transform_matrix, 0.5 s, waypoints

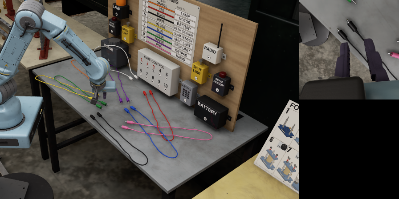R 483 30 123, -5 34 -94, 99 11 -1, 23. Base. Camera 623 -1336 1004, 6 84 -55, 100 -4 5
matrix: -0.100 0.994 -0.048 0.483 0.934 0.110 0.341 0.030 0.344 -0.011 -0.939 0.123; gripper: 0.023
base: 0.000 0.000 0.000

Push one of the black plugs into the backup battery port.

matrix: -0.447 0.879 -0.167 0.493 0.830 0.477 0.289 0.009 0.334 -0.009 -0.943 0.082
